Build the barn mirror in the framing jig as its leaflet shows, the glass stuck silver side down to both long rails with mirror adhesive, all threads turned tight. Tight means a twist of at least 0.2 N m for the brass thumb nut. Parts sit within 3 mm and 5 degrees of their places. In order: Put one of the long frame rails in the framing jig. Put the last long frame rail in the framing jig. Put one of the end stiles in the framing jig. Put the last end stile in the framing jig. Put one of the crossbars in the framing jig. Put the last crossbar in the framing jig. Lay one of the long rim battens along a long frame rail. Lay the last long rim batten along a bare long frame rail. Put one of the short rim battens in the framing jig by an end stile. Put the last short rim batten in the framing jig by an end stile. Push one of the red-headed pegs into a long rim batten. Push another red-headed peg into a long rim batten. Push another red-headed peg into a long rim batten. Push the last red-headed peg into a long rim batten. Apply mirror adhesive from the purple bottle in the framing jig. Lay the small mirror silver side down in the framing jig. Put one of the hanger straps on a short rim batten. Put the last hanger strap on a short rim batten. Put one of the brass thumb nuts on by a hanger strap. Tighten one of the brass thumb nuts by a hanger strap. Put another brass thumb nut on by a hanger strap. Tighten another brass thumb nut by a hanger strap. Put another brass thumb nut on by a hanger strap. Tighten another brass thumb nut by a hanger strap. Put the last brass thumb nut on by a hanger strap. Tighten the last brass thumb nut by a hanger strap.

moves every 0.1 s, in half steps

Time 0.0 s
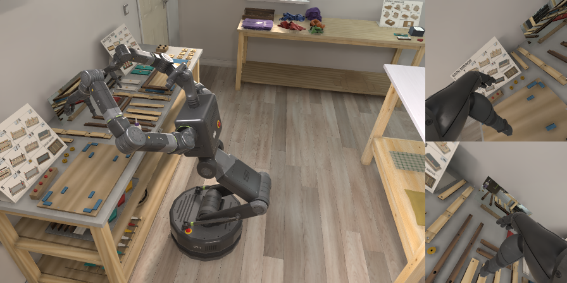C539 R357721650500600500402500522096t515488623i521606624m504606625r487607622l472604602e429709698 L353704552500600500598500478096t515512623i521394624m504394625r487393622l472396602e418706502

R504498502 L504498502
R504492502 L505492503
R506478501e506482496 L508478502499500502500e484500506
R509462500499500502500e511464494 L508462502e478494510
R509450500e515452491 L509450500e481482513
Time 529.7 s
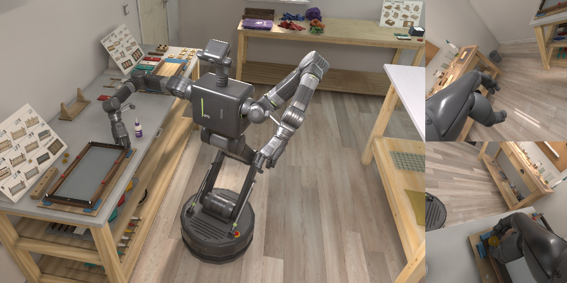C539 R387771574500600500537500407017t514532624i524564625m506563625r490541564l479539558e396722666 L555717476500600500576500565046t515484624i524423625m506423625r490460566l478461560e609646554

R501498498500604500500t505529488r500500497l501500497
R500498496500600500500i498484495m500485494r500500497
R500498496502596501500t504526490i498484495m500486495r500500497l500500498e519528515
R500498496502596501500t504524491i498486496m499488495r500500497l500500498
R499498497500594500500t504520493i498490497m499490496l500501498
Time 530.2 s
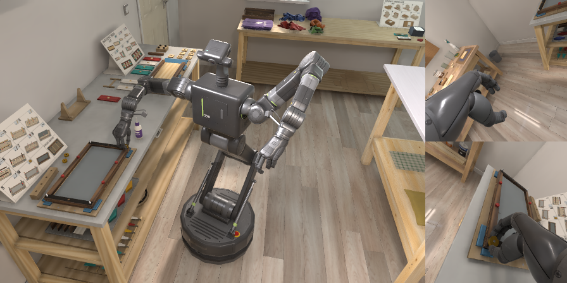C539 R387770574501600500451500413016t514531624i524563625m506562625r490540559l479539554e404733673 L555717475500600500576500565046t515484624i524423625m506423625r490460566l478461560e608646554

R499498497500590500500t503516495i498493498m499492497r500501497l500501498
R499498497502584501500t503512497i499495498m500495498l500501498
R500498496502576501500t503509497i499496498m500496498
R499498497502572501500t503508498i499496499r499501499l500501499
R497498501503574499500t504510497e454324389
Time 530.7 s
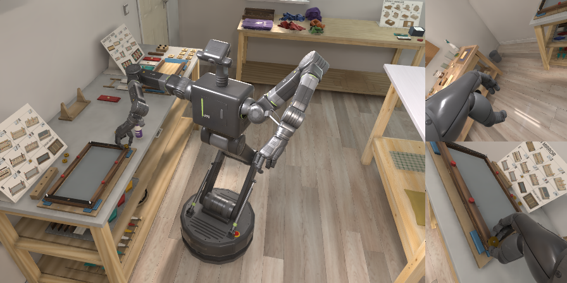C539 R387770574500600499406500466018t513530624i524563625m506563625r490542557l478541552e391709660 L554717475500600500576500565046t515484624i524423625m506423625r490460566l478461560e608646554

R497498501503584499500t504516495i499493498m500493497r499501499
R499498497502594501500t505521493i499491497m500492497
R499498497502602501500
R497498497501602498500t506521493i498491497m499492497r500501500
R499498497501566498500
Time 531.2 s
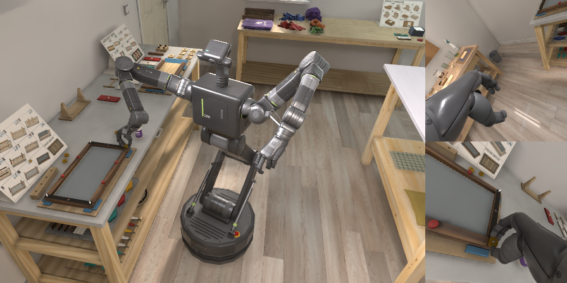C539 R387770574500600499412500547016t511530624i524562625m506562625r490543556l478541551e387685628 L555717475500600500576500565046t515484624i524423625m506423625r490460566l478461560e608646554

R499498497503526499500t508520494i498492498
Rt509519494m500492497
Rt509518495i499493498l500501499
Rt507513496i499495498m500495498
R498498499500498500500t502505499i499498499m500498499l500499500
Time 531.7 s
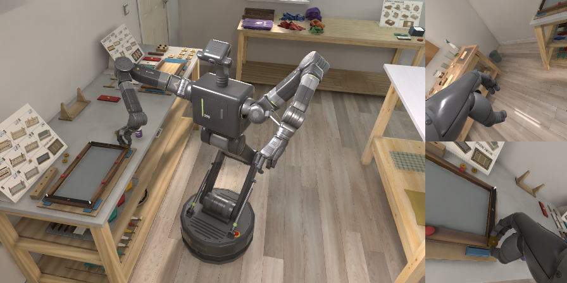C539 R387770574500600500414500551017t512530624i524562625m506562625r490543556l478542551e387684624 L555717475500600500576500565046t515484624i524423625m506423625r490460566l478461560e609646554

R498498499500496500500t499500500i500501500m499500500l500499501
R498498499500492500500t500499500i500501500m500501500
R498500499500480500500t500499500i500502500m500502500
R498500499501446498500t501498500i500503500m500503500
R500500500501414498500t502495500i500505500m500505500r500499501l501500501
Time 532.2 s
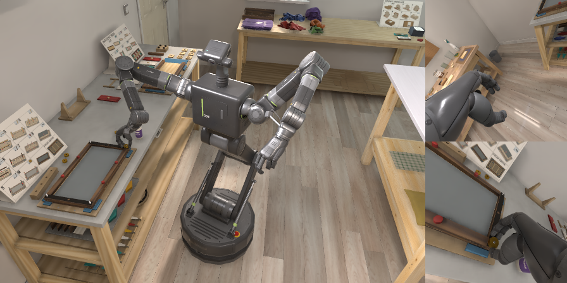C539 R387770573500600500403500524024t511527624i524566625m506566625r490543556l478541552e387685630 L555717475500600500576500565046t515484624i524423625m506423625r490460566l478461560e609646554

R502498501500404500500t503495500m500505500r500499502l501498503e506558622
R501498503500410500500t503497500i500503500r500497504l501498503
R499500502500418500500t502500500r500497504l501499505
R502502496500426500500r500499506
R503502495500432500500l500500503e552678583
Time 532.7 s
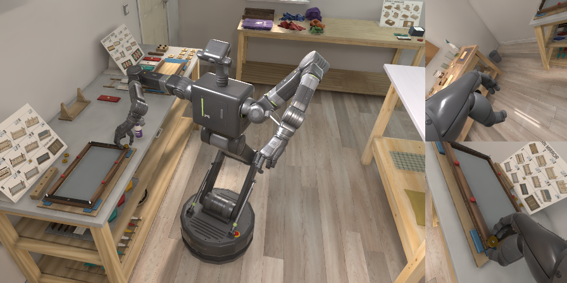C539 R387770574501600500413501451031t514524624i524570625m506570625r490540563l479539557e392712661 L555717476500600500576500565046t515484624i524423625m506423625r490460566l478461560e609646554

R500500496500432500500t501500500r500501503l500500502
R497502501499424502500r500500502l500500502e557590548
R498500499499414502500
R499500502500410500500e523504526
R498498499500406500500e501472512
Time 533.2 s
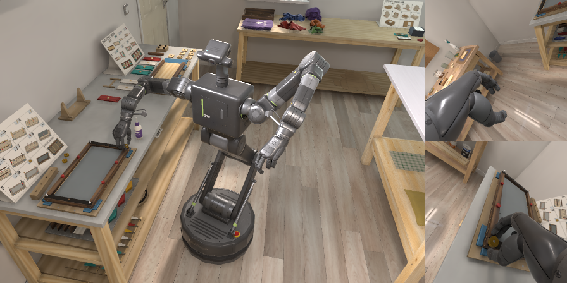C539 R387770574500600501469501405031t515524624i524570625m506570625r490540566l478539560e404733673 L555717475500600500576500565046t515484624i524423625m506423625r490460566l478461560e609646554

R499498497499402502500
R499500497499400502500
R499500497500400500500
R499498497500394500500
R501498498500390500500
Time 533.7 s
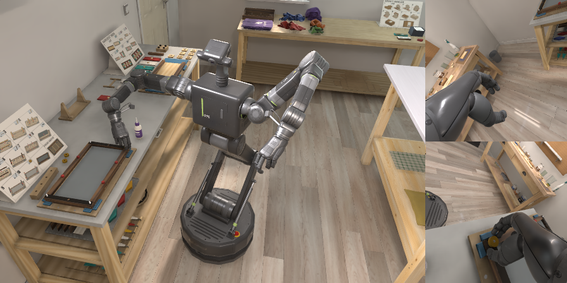C539 R387770574499600500549501413031t515524624i524570625m506570625r490540566l478539560e395720666 L555717475500600500576500565046t515484624i524423625m506423625r490460566l478461560e609646554

R501498498500390500500e448370403
R499498497500400500500
R503500495501436498500
R502498496
hold
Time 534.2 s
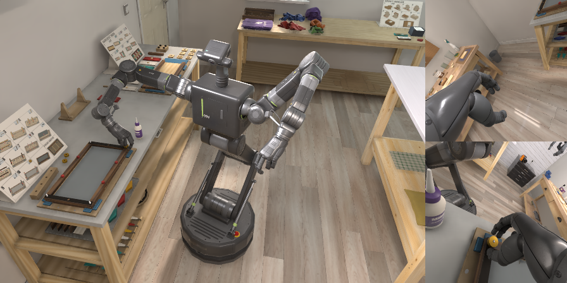C539 R387770573499600500593501463031t515524624i524570625m506570625r490540566l478539560e387698647 L555717475500600500576500565046t515484624i524423625m506423625r490460566l478461560e608646554

hold
hold
Ri500501500
R501498498500502500500t500504500i500496500m500495500
R501498498500504500500i500496500
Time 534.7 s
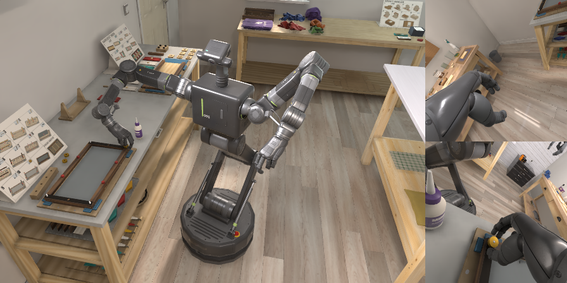C539 R387770574500600500592500462027t515525624i524568625m506567625r490540566l478539560e387699648 L555717475500600500576500565046t515484624i524423625m506423625r490460566l478461560e609646554

R500500500500508500500t500504500m500495500
R498500499501514498500t500504500i500496500m500495500
R498500499501528498500t500504500m500495500
R501498498500544500500t500499500i500496500m501500500
R501498498499554502500t500501500i500501500m500498499
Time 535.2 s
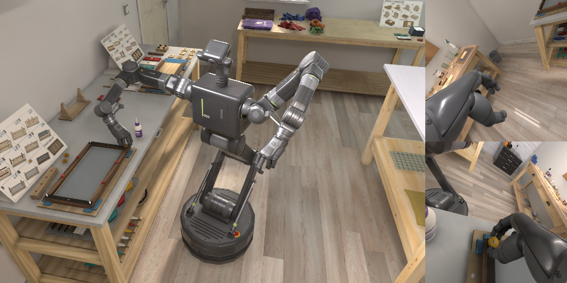C539 R387770574500600500580500440021t515527624i524563625m507564626r490540566l478539560e389703654 L555717475500600500576500565046t515484624i524423625m506423625r490460566l478461560e609646554

R498498499500556500500t501514497i499496499m500492497r500500499l501500499
R498500499500554500500t503527491i498489496m499486494r500500497l501500497
R501500498500554500500t504533485i497483494m499481491e528570544
R499500497500556500500r500500497l501500497
R499498497500556500500t508532486i497484494m499481491r500500497
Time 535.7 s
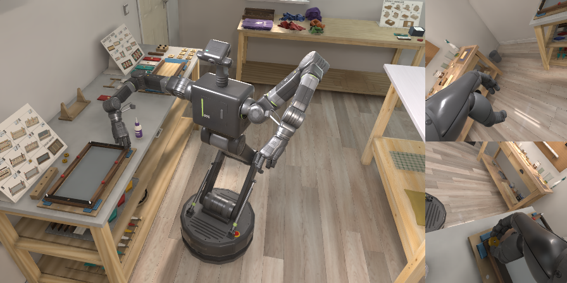C539 R387770574500600500546500411015t510532623i524562625m507563625r490540563l479539557e396721667 L555717476500600500576500565046t515484624i524423625m506423625r490460566l478461560e609646554

R497498497500554500500l501501498
R497498497500552500500t511532486m498480491r500500497l500500498
R497498497500534500500
Rt513532485m499482491r500501497l500500498
hold
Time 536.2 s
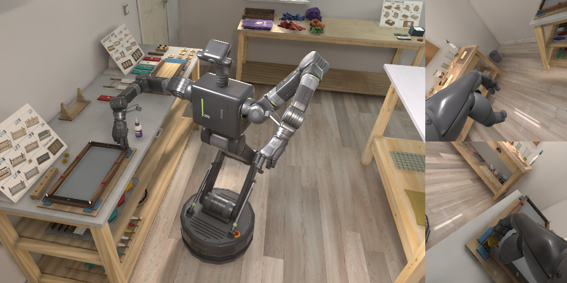C539 R387770574500600499513499401014t510532623i524561625m505561625r490540558l479540553e401728672 L555717475500600500576500565046t515484624i524423625m506423625r490460566l478461560e608646554

hold
R501498498502522501500i497484494m500483492r500501499l500501499
R501498498502546501500
R501498498500556500500t513533486r500501499l500501499
R501498498500552500500
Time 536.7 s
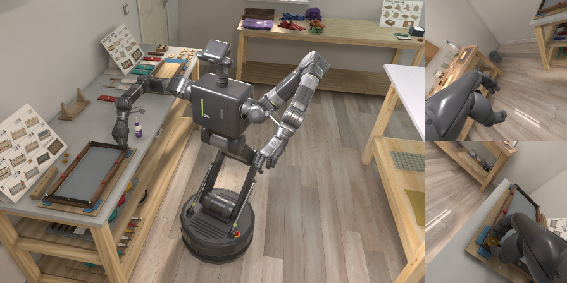C539 R387770574500600500488500401014t510532623i525561625m505562625r490542557l478541552e403731673 L555717475500600500576500565046t515484624i524423625m506423625r490460566l478461560e609646554

R501498498500534500500t514532485i495484493r499501499l500501499
Rt514531485i495481492m500486493r499501499
hold
Rt516531485
Rt512524490i496485494m500490495
R503498497501498498500t504508498i498495499m500497499
